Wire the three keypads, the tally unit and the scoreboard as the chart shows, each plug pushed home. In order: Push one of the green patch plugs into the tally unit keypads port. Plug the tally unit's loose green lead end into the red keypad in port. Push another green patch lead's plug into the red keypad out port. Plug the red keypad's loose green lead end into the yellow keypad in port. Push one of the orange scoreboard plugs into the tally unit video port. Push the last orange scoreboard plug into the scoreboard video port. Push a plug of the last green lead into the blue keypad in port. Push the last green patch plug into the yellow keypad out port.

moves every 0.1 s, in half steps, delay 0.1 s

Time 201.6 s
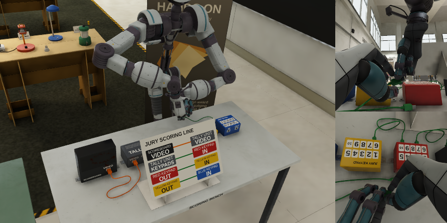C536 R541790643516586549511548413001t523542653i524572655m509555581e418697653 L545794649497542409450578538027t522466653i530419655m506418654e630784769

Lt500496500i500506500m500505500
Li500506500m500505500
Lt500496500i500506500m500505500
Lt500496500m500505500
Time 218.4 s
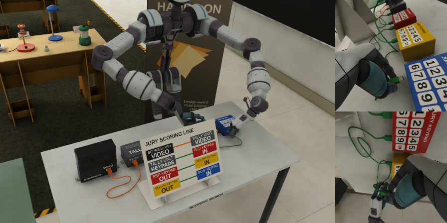C536 R566770609600499498501599516000t524544653i524574655m509556581e415702654 L623804622490598515577498564008t521458653i530428655m506430654e654706729

hold
hold
hold
hold
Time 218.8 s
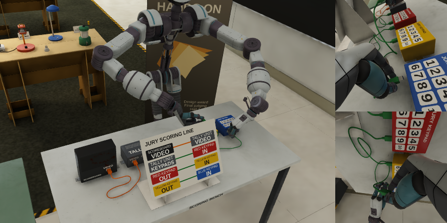C536 R566770609600499498501599516000t524544653i524574655m509556581e415702654 L623804622490598514577498564008t521458653i530428655m506430654e654706729

L501506503502506507500
L502510507503512511500
R500502500 L501512509503512509500
L497506508500508506500
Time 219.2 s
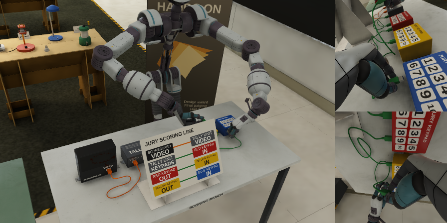C536 R566770609600499498501599516000t524544653i524574655m509556581e415702654 L623806623486598516580501560008t521458653i530428655m506430654e653709728

L496502507
L494502511
L495500509
L497498508
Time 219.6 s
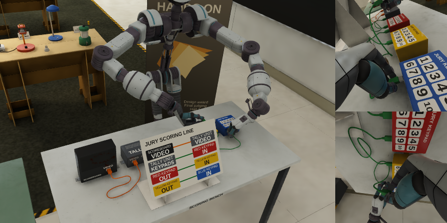C536 R566770609600499498501599516000t524544653i524574655m509556581e415702654 L622806624485597516582503558008t521458653i530428655m506430654e653711728

L496500507
L496500507
hold
hold
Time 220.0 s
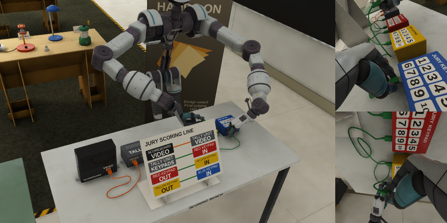C536 R566770609600499498501599516000t524544653i524574655m509556581e415702654 L622806625485598516581503558008t521458653i530428655m506430654e654710730

hold
L497502508
L494502511
L493502515
L492502516
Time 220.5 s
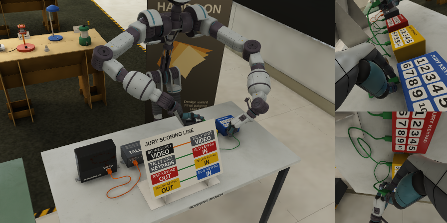C536 R566770609600499498501599516000t524544653i524574655m509556581e415702654 L622806626485598516581503558008t521458653i530428655m506430654e655710730

L492504516
L492504518
L491504520
L492502518
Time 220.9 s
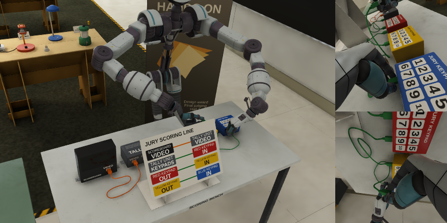C536 R566770609600499498501599516000t524544653i524574655m509556581e415702654 L621806627485598516581503558008t520457653i529428655m506429654e656709732

L492504518
L492504518
hold
hold
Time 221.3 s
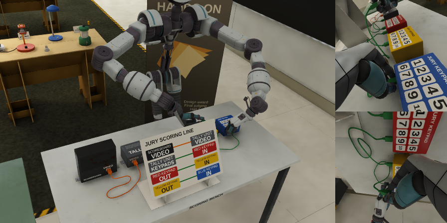C536 R566770609600499498501599516000t524544653i524574655m509556581e415702654 L621806628485598515581503558008t519457653i529428655m506429654e657708733

R516496514e513490492 L497506509
R536496525 L502506501t505478492
R552496534t500504499i500494498m500499501 L503506499t504485495i500511495m500504498
R554496533i500495498 Lt503499499i500499499m500494500
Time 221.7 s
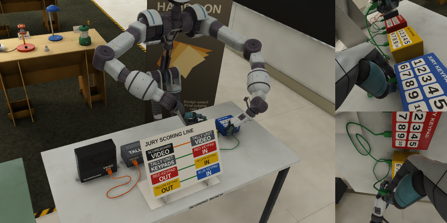C536 R571770612600499498501599516000t524544653i524574655m509556581e418701653 L621806628485598516581503558008t519457653i530428655m506429654e657709732

R550498527 L502504501t502509500i500490499m500488500
R544500525 L500500500t502511501i500489500m500488501
R537500521 L499478496t501510501i500490500
R530500518 L499450491t500504500i500497500m500498500
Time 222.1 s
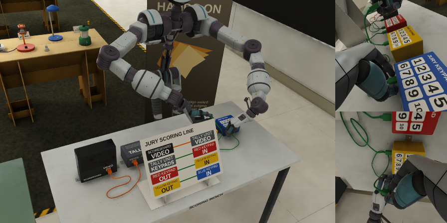C536 R580770617600499498501599515000t523544653i524573655m509555582e425699649 L621806628485597516581503558028t522466653i530418655m506417655e656710732

R516498509 L491428482503502499500e494450485
L481420475505502497500
L464418463507502498500
L454420453508502496500
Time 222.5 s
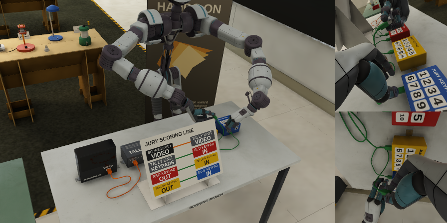C536 R584769619600499498501599515000t523544653i524573655m509555582e428697648 L619792624486597518582501557031t522468653i530416654m506417654e655701729

L446424448509504497500
L444426446509504497500
L446430448509502497500
L446432453510502495500
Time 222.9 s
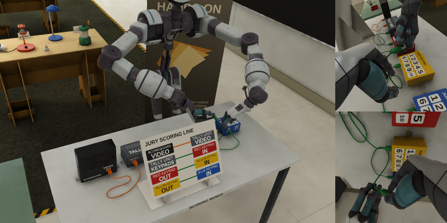C536 R583770619600499498501599515000t523544653i524573655m509555582e428698648 L610778615488596524583497556031t522468653i530416654m506417654e646693719

L449438458508502496500
L451448463508504496500
L455460470507502498500
L456468479507502498500
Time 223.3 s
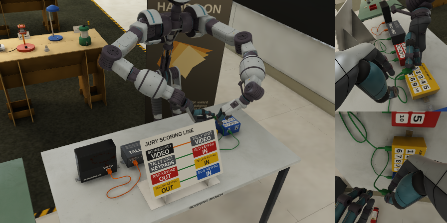C536 R583770619600499498501599515000t523544653i524573655m509555582e428698648 L598764606492595530584491553031t522468653i530416654m506417654e633688709

L466486495
L474502508503502499500
L487508513501500498500
hold
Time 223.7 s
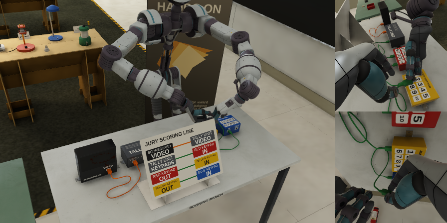C536 R583770619600499498501599516000t523544653i524573655m509555582e428698648 L592762605493594533584488552031t522468653i530416654m506417654e627687706

hold
hold
hold
hold
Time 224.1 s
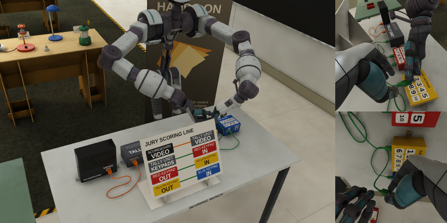C536 R583770619600499498501599515000t523544653i524573655m509555582e428698648 L592762606493594533584488553031t522468653i530416654m506417654e628686706

L498508512503494499500
L494516525503486497500
L492522535503484497500
L491522533501488498500t500499500i500501500m500502500
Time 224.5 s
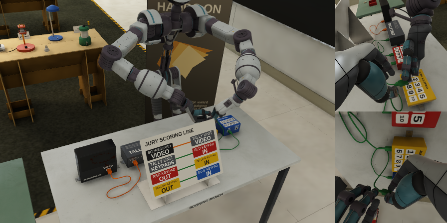C536 R583770619600499498501599516000t523544653i524573655m509555582e428698648 L591764609493594534581486557031t522468653i530416654m506417654e631685708

L494522525t500495500i500504500m500505500
R500502500 L492518516500498500500i500504500
L496510507i500505500m500505500
Lt500497500i500505500m500505500
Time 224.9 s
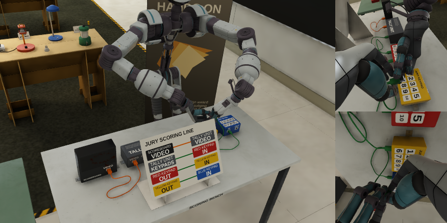C536 R583770619600499498501599515000t523544653i524573655m509555582e428698648 L589768614492594534578485560022t522464653i530420654m506421654e637683712

Li500505500m500505500
Lt500497500i500505500m500505500
Lt500497500i500505500m500505500
Lt500497500i500505500m500505500
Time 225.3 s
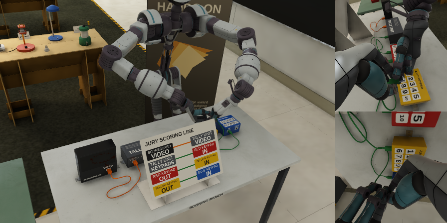C536 R583770619600499498501599515000t523544653i524573655m509555582e428698648 L589768614492594534578485560014t522461653i530426655m506427655e637683712

Lt499501500i500500499m500505500
Lt500495499i500504499m500502499
Lt501486496i500510497m500504497
Lt502477493i499515495m500507496
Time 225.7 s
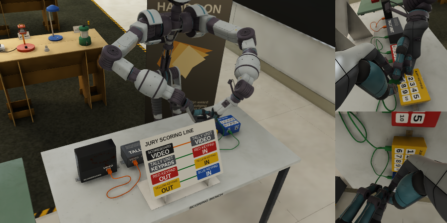C536 R583770619600499498501599515000t523544653i524574655m509555582e428698648 L589768614492594534578485560011t522461653i530428654m506431655e637683712

Lt502476492i499516494
hold
hold
R498500499t499502499i500498499 Li500516494m501508497
Rt501500500i500499500
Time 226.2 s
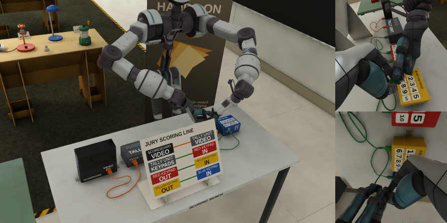C536 R583770619600499498501599515000t523544653i524574655m509555582e428698648 L589768614492594534578485560008t521459653i529429655m505431654e637683712

Rt500499500i500501500
R493500502
R475498506497500501500t500499500i500501500
R451494509495498503500t500499500i500501500
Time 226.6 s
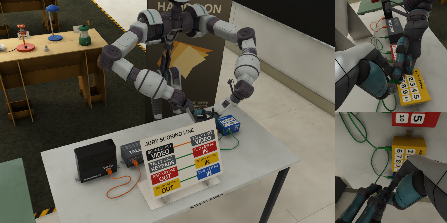C536 R583770619600499498501599515002t523543653i524575655m509555582e428698648 L589768614492594534578485560008t522459653i530429655m506431655e637683712

R437486504486492504500t500494500i499505500m500500502e448480523
R436478496477484507500t499494500m500498504 L500504500
R445474488472480509500t499495500m500497505 L508524496496498501500
R455478483469480511500m500498505 L518554491489498501500
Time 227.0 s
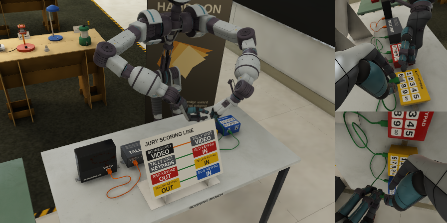C536 R572767620600502503498600506008t523538653i523579655m509554584e419694652 L589768614492594534578485560008t521459653i530429655m506431655e637683713

R463478479469480511500t499499500m500500503 L525580489485498501500
R465474478467480510500m500500503 L528590484481498500500
R463472479468480508500m499501503 L528590486481496500500
R462474481468480508500 L521586488483496501500
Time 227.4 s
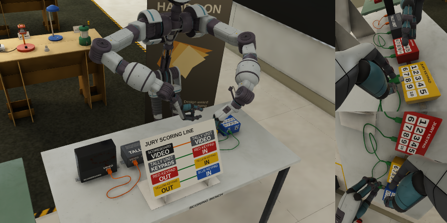C536 R563763617598512515491598484010t522536653i523580655m509552589e413691655 L593782611491596525578491562008t521459653i530429655m506431655e639692714

R462476481469480511500m500501502 L516576491487498500500
R465478484469480511500m500501502e481480513 L513568492492500499500
R471482486467480510500m500501502 L509556492494500500500
R477484488467480510500 L506546496
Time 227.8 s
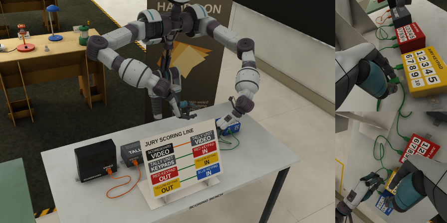C536 R555759614594523525488591461011t521536653i523580655m509553592e408688659 L597798608490598516577497564008t522459653i530429655m506431655e640703715

R482486492467480510500 L501526498
R483488494470480509500 L500510500
R486492497470480509500
R490494499467482510500
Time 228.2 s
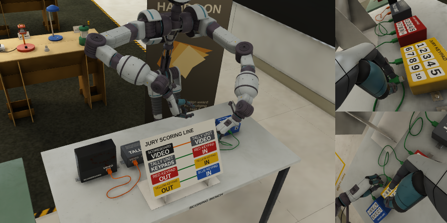C536 R551757612588536531489579440011t521536653i523580655m509554593e405686660 L598804608490598515577498564008t522459653i530429655m506431655e639708715

R494496500467482510500
R497498503469480511500
R501500504470480509500e503488499
R504502508468480508500
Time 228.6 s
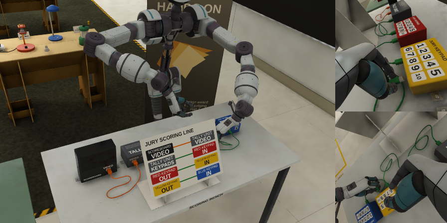C536 R549756612582547533492565425011t521536653i523580655m509554593e404684661 L598804608490598515577498564008t522459653i530429655m506431655e639708715

R506504508467480510500
R507506511467480510500
R511508512469482511500
R512510515470482509500
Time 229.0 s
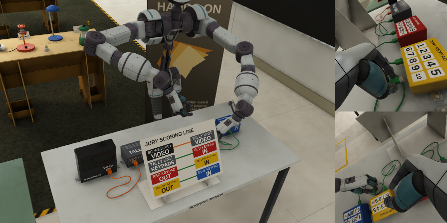C536 R549757613572562531502544410011t521536653i523580655m509554593e405683661 L598804608490598515577498564008t522459653i530429655m506431655e639707715

R515510513468480508500
R516512514467480510500
R517514518467480510500
R519514519469480511500
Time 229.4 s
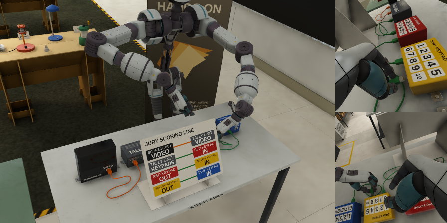C536 R551760616563573526512524404011t521536653i523580655m509554593e407683659 L598804608490598515577498564008t522459653i530429655m506431655e639708715

R519516519470480509500
R520516517470482509500e518504489
R517518518472484508500
R519514519477486507500 L500500500
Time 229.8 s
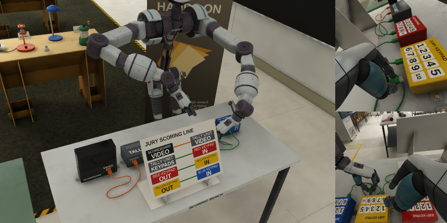C536 R555763619555582517524504403011t521536653i523580655m509554593e410685657 L598804608490598515577498564008t522459653i530429655m506431655e639708715

R516514516479488506500
R515512511481488506500
R509510509485490506500
R508506507488492504500
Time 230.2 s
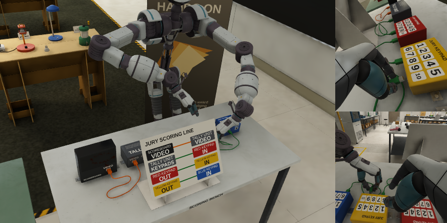C536 R558766622550586508533490406011t521536653i523580655m509554593e412687656 L598804608490598515577498564008t522459653i530429655m506431655e639708715

R504504506
hold
hold
hold
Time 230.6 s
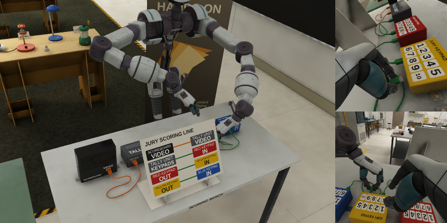C536 R559767623548588505537486408011t521536653i523580655m509554593e414687655 L598804608490598515577498564008t522459653i530429655m506431655e639708715

L499506502501508504500
L499510504502516507500
L496512507502516507500
L496506507503510505500
L496500507
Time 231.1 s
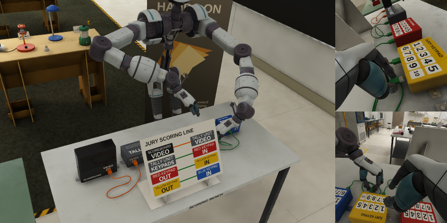C536 R559767623548588506537486408011t521536653i523580655m509554593e414688655 L597805608488598516581500559008t522459653i530429655m506431655e636712714

L493500508
L495500509
L496500507
L498500506
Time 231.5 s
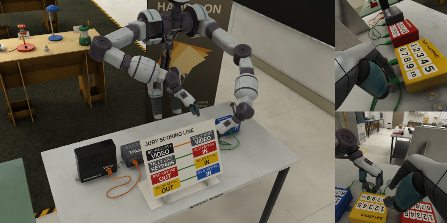C536 R559767623548588506537486408011t521536653i523580655m509554593e414687655 L596806610487598517582501557008t521459653i530429655m506431655e637712714

L496500507
hold
hold
hold
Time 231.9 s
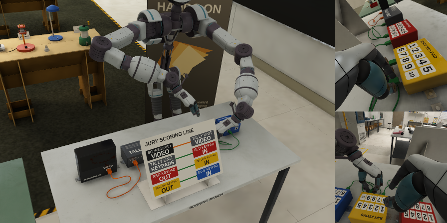C536 R559767622548588506537486408011t521536653i523580655m509554593e414687655 L596806611487598517582501557008t521459653i530429655m506431655e638711715

L496500507
L494502513
L493502515
L492502516
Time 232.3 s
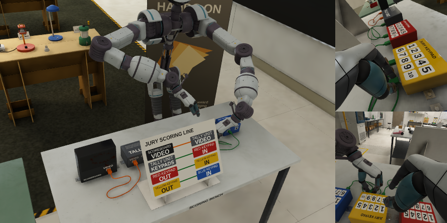C536 R559767622548588506537486408011t521536653i523580655m509554593e414687655 L596806612487598517582501557008t521459653i530429655m506431655e639711716

L491502516
L490502518
L489502520
L491502520
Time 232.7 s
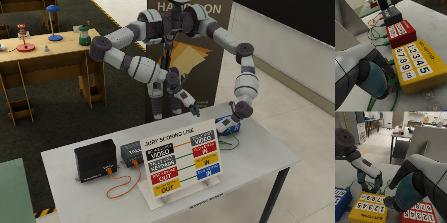C536 R559768622548588506537486408011t521536653i523580655m509554593e414687655 L595806613487598517582501557008t520458653i530429655m506431655e640710717

L492504518
L492506518
hold
hold
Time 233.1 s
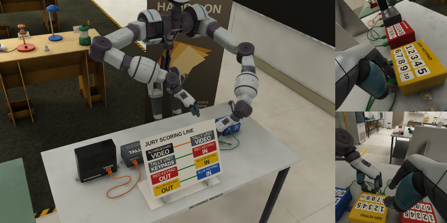C536 R559768622548588506537486408011t521536653i523580655m509554593e414687655 L594805614487598516582501557008t519458652i530429655m506430655e642709718

R512496483t500498500i500502500 L497506509
R527494458498500499500t500495500i499505500e531490483 L499506502
R537494441t500492500i499508500e546486477 L500506500t504485495i500510496m501504497
R539494433t500490500i499510500e547486478 L502504501t503499499i500498499m500494499
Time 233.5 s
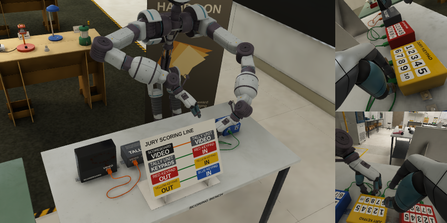C536 R562767619548588506537486408014t521534653i523582655m509554593e417687653 L595805613487598517582501557008t519458652i530429655m506430655e641710717

R538496437t500489500i499511500e545490479 L502504501t502508501i500489500m500488500
R534496444t500489500i499511500e542492482 L500500500t502510501i500489500m500487500
R526498454498500499500t500488500i499511500e534494486 L502478501t501510501i500491500
R519496462t500488500i500511500e527494490 L504446501t500504500i500497500m500497500
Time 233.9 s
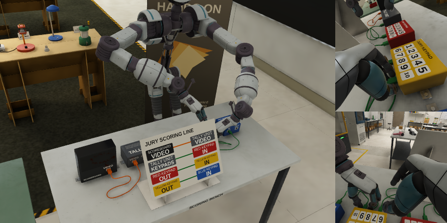C536 R569767606547588506537486408034t521521653i522596655m509554593e426685649 L595806613487598517582501557024t521464653i530420655m506419654e640711717

R511498480t500489500i500511500 L509424516e532438517
Rt500489500i500511500 L513422536t500499500
Rt500491500i500508500 L522420556500500500500
L524426573
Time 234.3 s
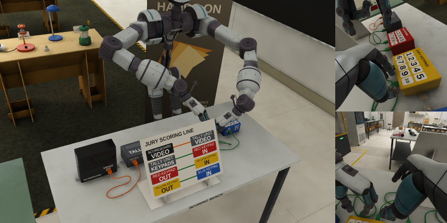C536 R571767601548588505537485408053t521508654i521608655m509554593e429683647 L596796615487598517582501557031t522468653i530416655m506416654e646700720

L527434585
L528436587t500502500i500498500m500498500
L528436587t500506500i500494500m500495500
L526438587t500509500i500491500m500492500
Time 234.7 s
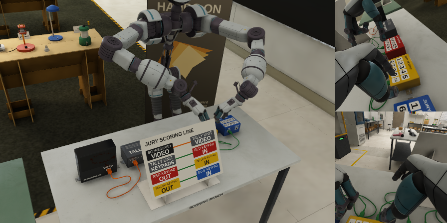C536 R572766601548588505537485408063t521501653i521614655m509554593e429684647 L601779632488598516582501557031t522468653i530416655m506416654e660687734

L526440587t500511500i500490500m500490500
R500500500 L525440582t500511500i500490500m500489500
L523446575t500511500i500490500m500489500
L520452568t500511500i500489500m500489500
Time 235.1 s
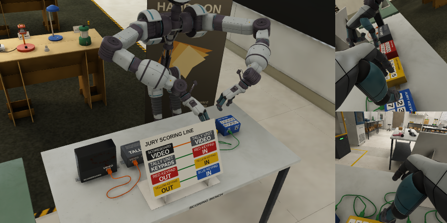C536 R571766601548588505537485408063t521501653i521614655m509554593e429684647 L607767649487598516582501557055t521480653i530404655m506404654e670677751

L518460559t500511500i500489500m500489500
L515464549t500511500i500489500m500489500
L512470540t500509500i500492500m500492500
L511476531
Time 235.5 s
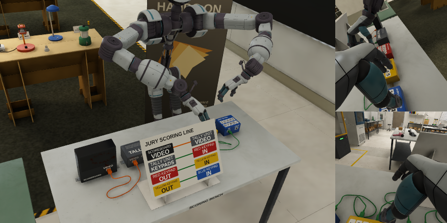C536 R572766601548588505537485408063t521501653i521614655m509554593e429684647 L610758661487598516582501557083t521493653i530390655m506390654e676671763

L507486517
hold
hold
hold
